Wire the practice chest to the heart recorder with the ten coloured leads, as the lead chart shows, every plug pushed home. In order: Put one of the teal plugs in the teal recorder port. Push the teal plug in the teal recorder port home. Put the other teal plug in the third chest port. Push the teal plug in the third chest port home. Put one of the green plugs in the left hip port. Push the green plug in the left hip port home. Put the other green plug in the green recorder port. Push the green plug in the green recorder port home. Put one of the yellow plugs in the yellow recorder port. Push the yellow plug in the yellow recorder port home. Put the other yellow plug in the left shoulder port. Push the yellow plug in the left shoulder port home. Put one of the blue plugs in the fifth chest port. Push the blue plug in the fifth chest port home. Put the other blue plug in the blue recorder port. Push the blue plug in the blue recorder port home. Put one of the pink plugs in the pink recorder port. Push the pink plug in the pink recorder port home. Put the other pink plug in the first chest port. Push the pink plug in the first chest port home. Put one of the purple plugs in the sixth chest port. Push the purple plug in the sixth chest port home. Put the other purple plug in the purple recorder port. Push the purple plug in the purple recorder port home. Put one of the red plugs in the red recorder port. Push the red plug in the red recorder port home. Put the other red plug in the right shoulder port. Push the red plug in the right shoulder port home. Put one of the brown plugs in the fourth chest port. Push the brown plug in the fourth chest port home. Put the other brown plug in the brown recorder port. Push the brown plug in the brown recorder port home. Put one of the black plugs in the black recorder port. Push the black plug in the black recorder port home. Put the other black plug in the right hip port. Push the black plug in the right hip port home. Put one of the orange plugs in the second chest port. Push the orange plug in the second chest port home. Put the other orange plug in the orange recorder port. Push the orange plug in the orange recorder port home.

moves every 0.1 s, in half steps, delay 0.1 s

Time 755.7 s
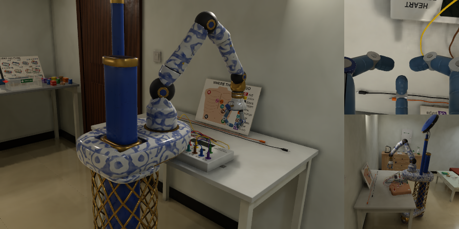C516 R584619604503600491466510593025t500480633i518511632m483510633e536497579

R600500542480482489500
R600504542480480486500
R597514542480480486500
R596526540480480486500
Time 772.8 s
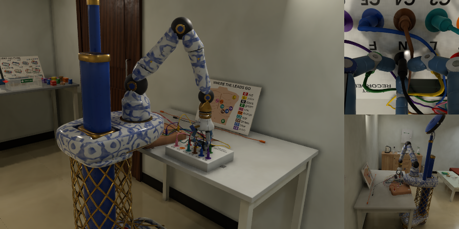C516 R541640589500600500473501596020t500482633i516509633m485509632e510501589

Ri500501500
R499500501
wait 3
R497500500m499500500
R494500500t500503500i498499500m502499501
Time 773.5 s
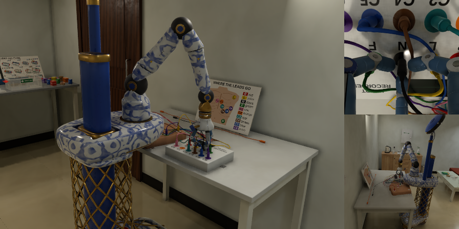C516 R540640589500600499473501596020t500482633i516509633m485509632e510501590

Rt500505500i496497500m504498501
Rt500505500i496497500m504497500
Rt500504500i496497500m505497500
Rt500504500i495498500m505497500
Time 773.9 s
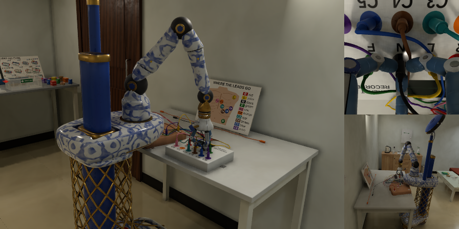C516 R540640589500600499473501596013t500486633i513507633m487508633e509501590

Rt500499500i495498500m500500499
Rt500503498i495498497m505497496
Rt500511492i487493489m514491488
Rt500514490i484491485m519489485
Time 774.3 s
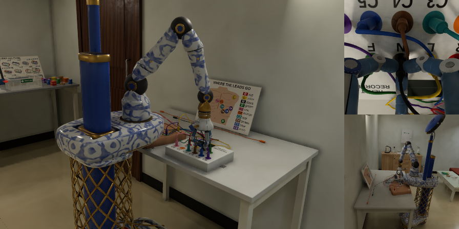C516 R540640589500600499473501596009t500487633i510505633m489507633e509501590

hold
R500500500t500513491
hold
hold
